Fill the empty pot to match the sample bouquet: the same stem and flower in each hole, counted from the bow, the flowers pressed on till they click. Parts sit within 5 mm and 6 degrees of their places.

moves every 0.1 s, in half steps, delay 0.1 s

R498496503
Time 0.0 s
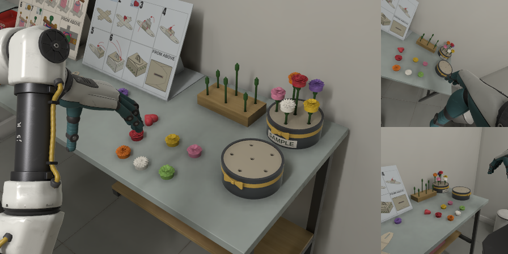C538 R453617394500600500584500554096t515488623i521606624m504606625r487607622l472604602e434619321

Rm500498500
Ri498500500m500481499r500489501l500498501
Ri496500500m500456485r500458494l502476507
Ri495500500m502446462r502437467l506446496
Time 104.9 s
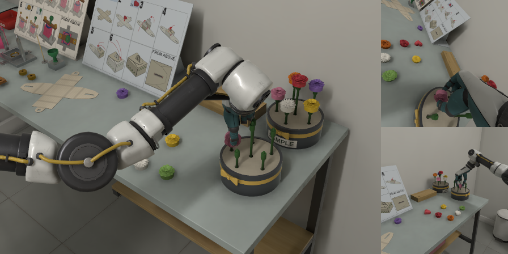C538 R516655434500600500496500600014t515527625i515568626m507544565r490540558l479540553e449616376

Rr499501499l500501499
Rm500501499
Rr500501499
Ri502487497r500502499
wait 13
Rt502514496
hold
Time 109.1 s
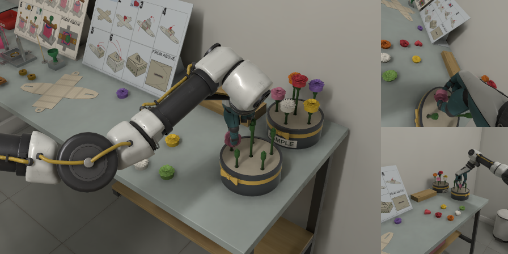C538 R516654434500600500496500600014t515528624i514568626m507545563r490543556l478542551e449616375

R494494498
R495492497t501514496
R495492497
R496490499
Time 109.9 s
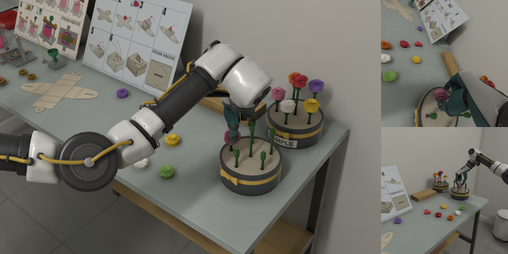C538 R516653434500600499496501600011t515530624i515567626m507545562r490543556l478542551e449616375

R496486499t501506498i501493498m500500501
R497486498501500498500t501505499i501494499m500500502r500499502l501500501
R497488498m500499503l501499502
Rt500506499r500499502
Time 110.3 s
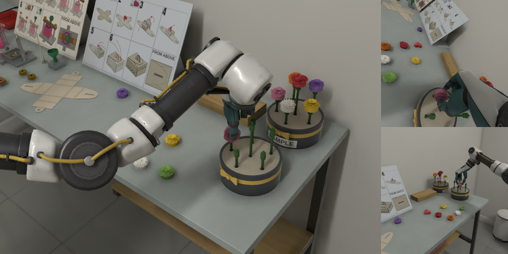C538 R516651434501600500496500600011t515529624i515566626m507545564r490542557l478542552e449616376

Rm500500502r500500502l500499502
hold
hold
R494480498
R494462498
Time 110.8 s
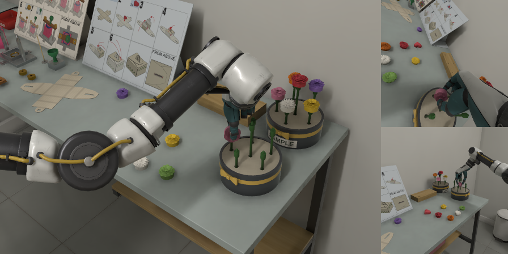C538 R516651434501600500496500600011t515529624i515566626m507544566r490542559l478540554e449615375

R494444498
R488446503499502502500
R470480518490506500500
R450520533480508500500
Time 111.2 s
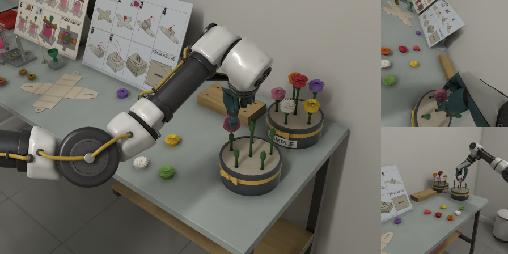C538 R515642435500600500496500600011t515529624i515566626m507545566r490542559l478540554e450613375

R439550540473510500500t501507498
R441556541473510500500t501508498i501493498
R442558540473510500500t501509498i501492498m500500499r500500499l500501499
R443558538474512501500t500506499i500494499
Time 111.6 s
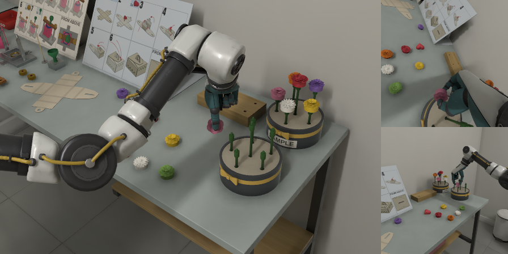C538 R505650441500599483503517599011t516530624i515566626m507545566r490542559l478540554e445622381

R448564534474512501500
R460566528473510503500m500500501l501499500
R476566520473508503500r500500501l501499501
R489558509474504501500
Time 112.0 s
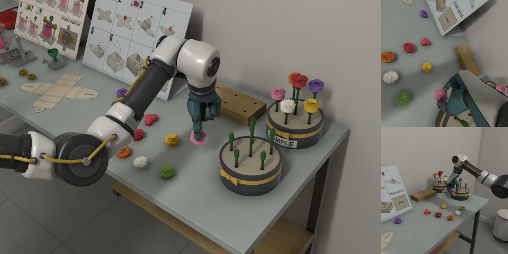C538 R495664448496594466510534593011t516530624i515566626m507544565r490542558l478541553e437629393

R494546501483502500500
R496532499t500507498i501493498
R497516498t500506498i501494498r500500499l500500499
hold
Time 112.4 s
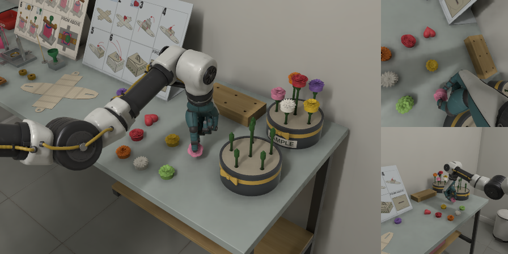C538 R494674449494589454512546588011t515530624i515566626m507544566r490542559l479540554e433629402

hold
Rl500500501
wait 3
R500494497
hold
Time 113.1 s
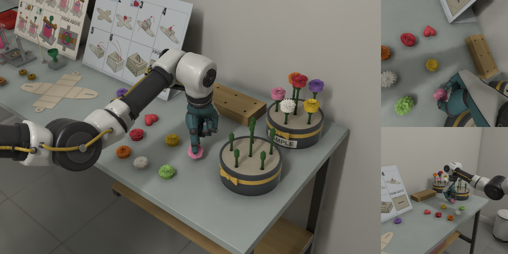C538 R494675449494589455512546588011t515529624i515566625m507545566r490542559l478540554e433629402

hold
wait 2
R497500500
R497506500
R497508498
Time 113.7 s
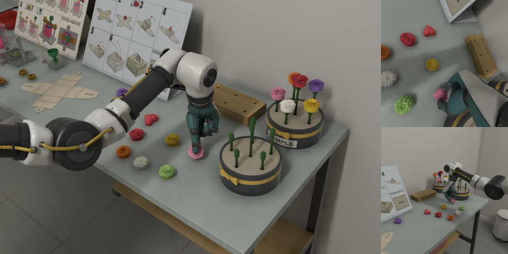C538 R495675449494589455512546588011t515529624i515566625m507545566r490542559l478540554e433629402

R497506498
R497504498
R497496498
Rr500500501
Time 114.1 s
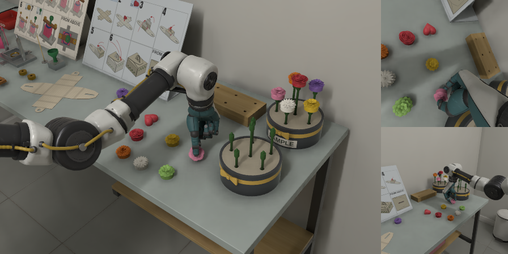C538 R495677449494589455512546588011t515529624i515566625m507545566r490542559l478540554e433629403

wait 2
Rl501500499
hold
Rr500500499
R497496500t500503500i500498500
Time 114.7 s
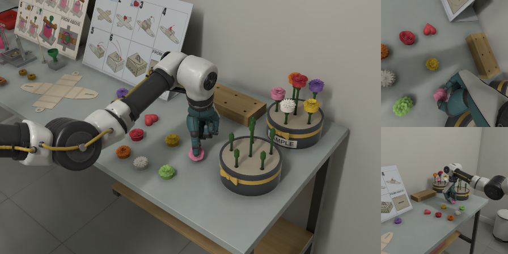C538 R495677449494589455512546588011t515529624i515566625m507545566r490542559l479540554e433629402

R496494502502500501500t500499500i500501500r500500501l499500501
R497494505t500497500i500503500r500500501
R498494503t500496500i500504500
R498494503t500487500i500512500m500500502r500500502l500500502
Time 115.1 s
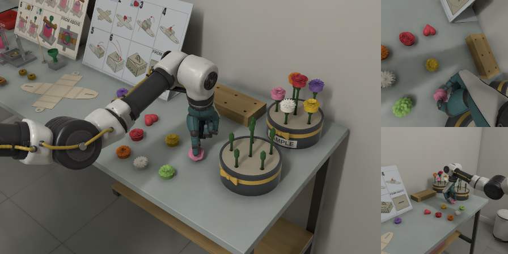C538 R495677449494589455512545588014t515527624i515567625m507545566r490542560l478540554e433628403

R496494502t500485500i500513500m500499505l501499503
R498494503m499500505l501499504
R498494503m499499505r500500502
R497494505
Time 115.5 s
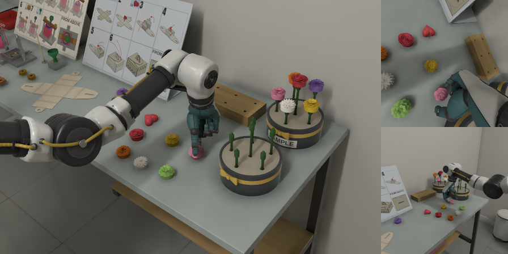C538 R495676450494589455512545588034t515513624i515581626m507544571r490542562l478539557e433627404

R495494504m500500502r500500502l500500501
R496494502
R498494503r500499501
R497490500506500499500r500499501
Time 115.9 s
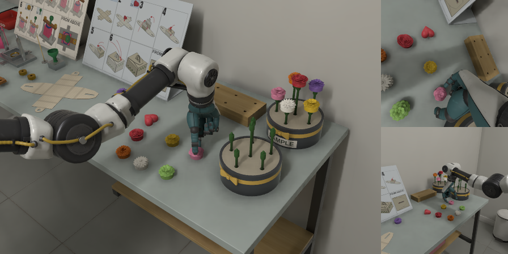C538 R495676451494589455511545588037t515511624i515582625m506544574r490542564l478539559e433626405

R498482496514500498500
R497478490522500496500r500499501
R497476490531500495500r500499501
R495478489535500496500
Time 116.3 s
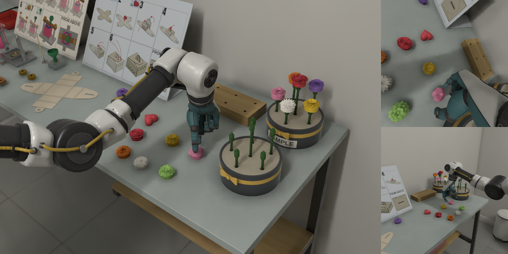C538 R495674452495593463512537592037t515511624i515582625m506544574r490541565l478539559e434630399

R497478490538500495500
R497482490540500496500
R496484492540500496500
R495488494530500496500
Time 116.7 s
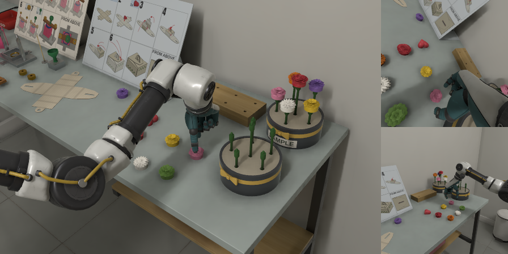C538 R495671451499599488513513598037t515511624i515582625m506544574r490540566l478539559e438635379

hold
hold
hold
hold
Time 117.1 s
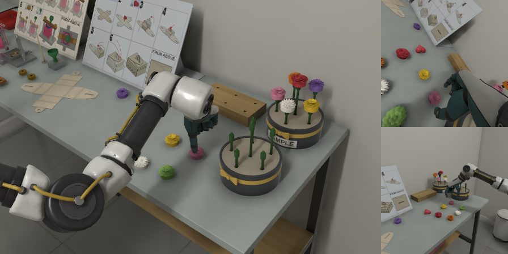C538 R495669451500600500513500599037t515511624i515582625m506544574r490540566l478539559e440634369

R497518500t500505500i500495500
R496540502
R495548504t500505500i500495500
R496536502t500504500i500495500
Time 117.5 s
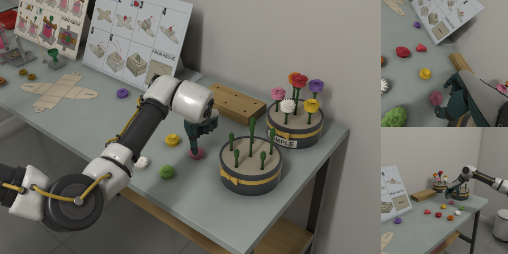C538 R494674451500600500513500599032t515514624i515578625m506544574r490540566l478539559e439636370

R497520500t500504500i500495500
R497508498t500504500i500495500
Rt500504500i500495500
Rt500504500i500494500
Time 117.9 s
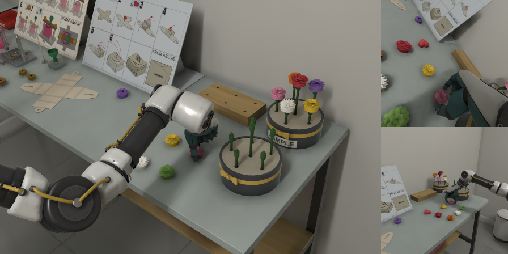C538 R494680452500600500513500599024t515519624i515573626m506544574r490540566l478539559e437638371

Rt500502500i501496499
Rt500507499i501493498m500500498r500501498l501500499
Rt500512498i501489497m500500497r500500497l501500497
Rm500500497
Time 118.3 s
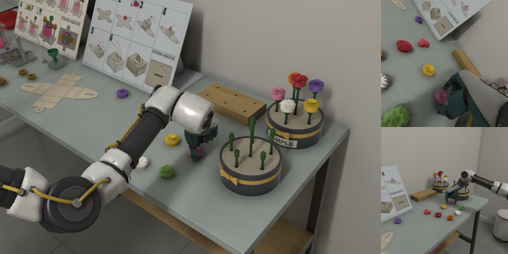C538 R494680451500600500513500599023t515519625i516571625m506544573r490540565l479539559e437638371

Rt501512498i501489498m500500497r500500497l501500497
R498482499m500500497r500500497
R498456499m500500497l500500498
R502428497500498500500m500500497r499500497l500500498
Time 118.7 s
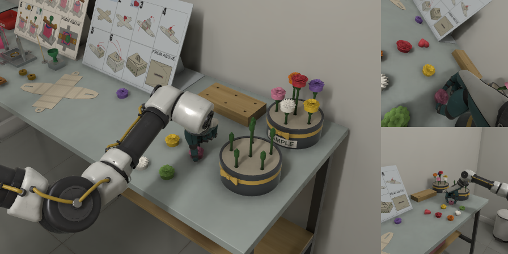C538 R494679451500600500513500599022t515520624i515570625m506544569r491540561l479539555e437638371

R513406492500494500500
R532402483500490500500m500500497r500501497l500501498
R553406474500486500500
R566416469500486500500m500500497
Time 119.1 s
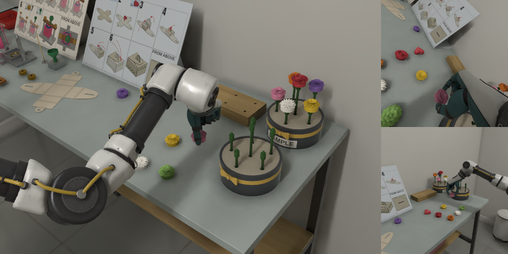C538 R498663450500600500509500600022t515520624i515570625m506544566r490540558l479540553e442630371

R572420468500486500500m500501498r499501499l500501499
R566430469500488500500
R554450472500490500500
R541472477498492499500r500502499l500501499
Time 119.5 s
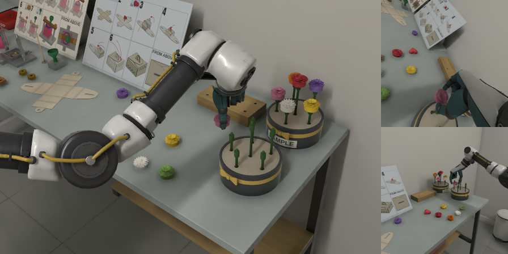C538 R513647444500600501500499600022t515520624i515570625m506545563r490541557l478541552e448617381

R520500485
R503520492498498499500
R495522497
hold
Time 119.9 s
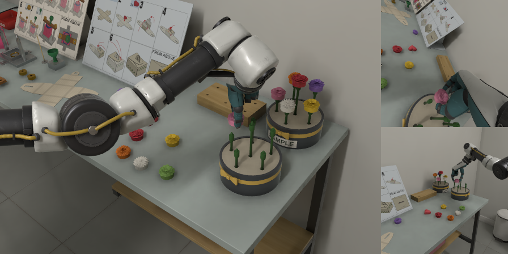C538 R519647441500600500496500600022t515520624i515570625m506545563r490543556l478542551e449608389

hold
hold
hold
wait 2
R492496497
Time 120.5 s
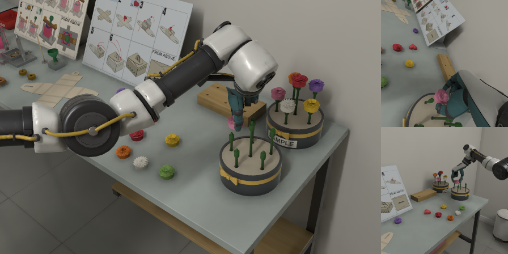C538 R519648441500600500496500600022t515520624i515570625m506545563r490543556l478542551e449608389

hold
R492494497
hold
hold
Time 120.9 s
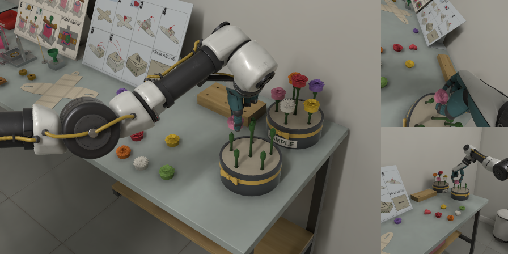C538 R518648441500600500496500600022t515520624i515570625m506545563r490543556l478542551e448609389

hold
R492498494
R489500492
R488502489
R488502489
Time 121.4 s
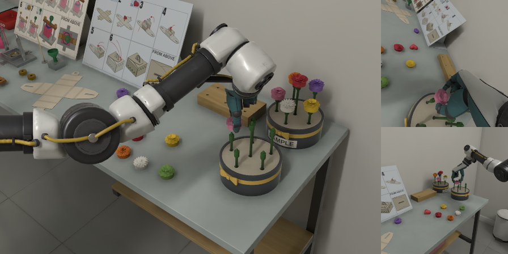C538 R518649441500600500496500600022t515520624i515570625m506545563r490543556l478542551e448610387

R488502489
R487504491
R487502493
R491502496
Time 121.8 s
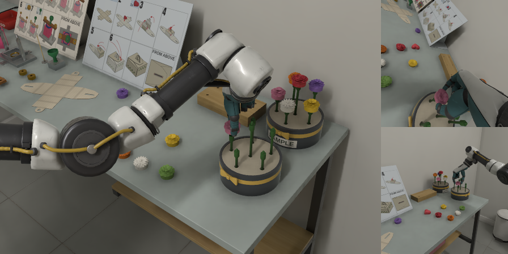C538 R516650439500600500496500600022t515520624i515570625m506545563r490543556l478542551e449614382

R494502498
hold
R494500498
R495500497
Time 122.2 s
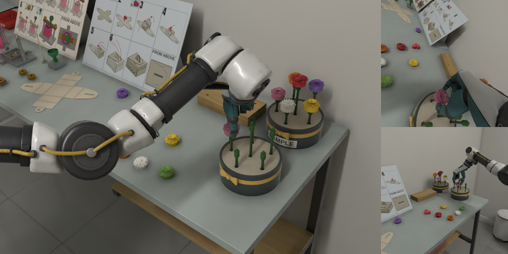C538 R516651439500600500496500600022t515520624i515570625m506545563r490543556l478542551e448615381

R495502497
R497504498
R496508499
R496506499
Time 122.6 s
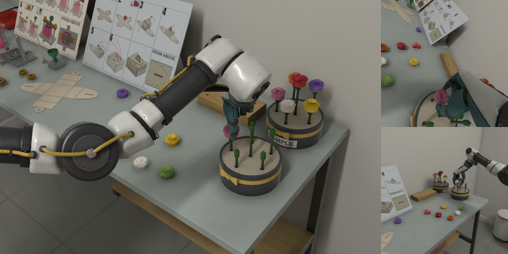C538 R516653439500600500496500600022t515520624i515570625m506545563r490543556l478542551e448615381

R494496498
hold
R497496498
hold
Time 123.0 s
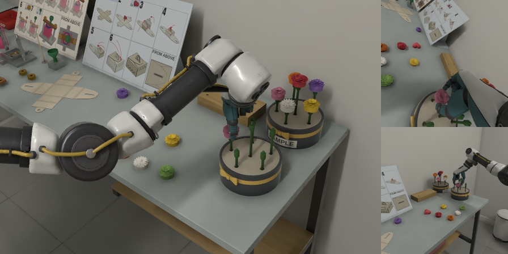C538 R516653439500600500496500600022t515520624i515570625m506545563r490543556l478542551e448615381

hold
hold
Rt501510498i501491498
R496494499t500504499i500497499
R496490499t500499500i500501500
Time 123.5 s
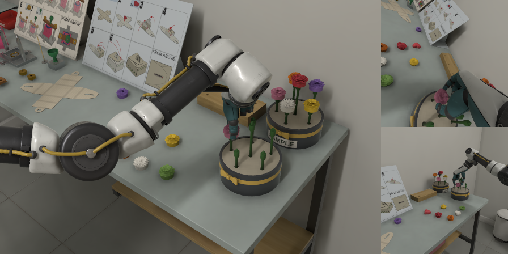C538 R516653439500600500496500600022t515520624i515570625m506545563r490543556l478542551e448615381

R496484499t500497500i500503500
R495470497t500496500i500503500
R495462494
R495470494t500499500i500503500m500499504r500499502l500499501
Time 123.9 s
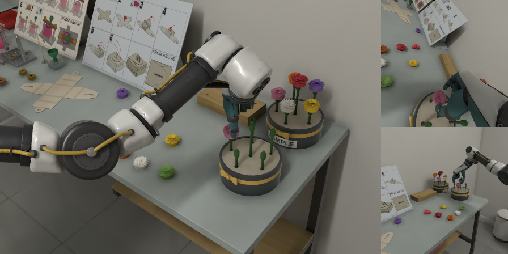C538 R516649439500600500496500600028t515517624i515574625m506545563r490543556l478542551e449614381

Rm500500506r500498506l501498505
Rt500501500m500500506r500499504l500499504
Rm500500506r500497504l501498504
R496496499m500499505r500498504l501498503
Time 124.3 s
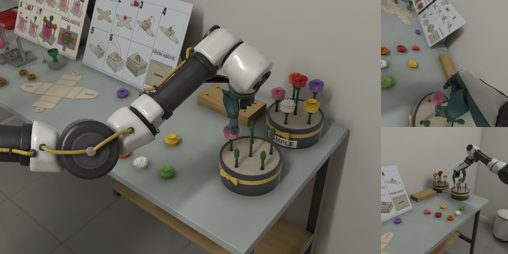C538 R516647438500600500496500600029t515517624i515576625m506544569r490541561l478540555e449614381

Rt500512500i501489500m500499504r500499505l501499504
Rt500509499i501491499m500500501r500501503
Rt500503500i500497500m500500501r500501502
Rt500503500i500496500
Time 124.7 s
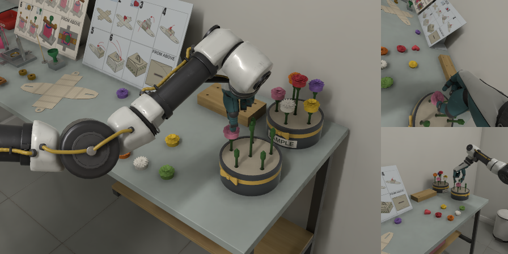C538 R516647438500600500496500600016t515525624i516568625m506543573r490540566l479539559e449613381

Rt500502501i500497501
Rt500503500i500496500
Rt500508498i500492498
Rt502521494i503480493m500500497r500500497l500501498
Rt500504499i500496499m500501500r500500499l500501500
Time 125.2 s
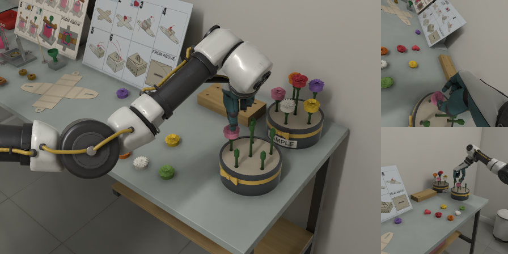C538 R516647438500600500496500600010t515529624i516564625m506543574r490540566l479539559e449613381

R496498499t499493502i498508502m500500501r500500501l500500501
hold
R496498499i499506502
R495498497
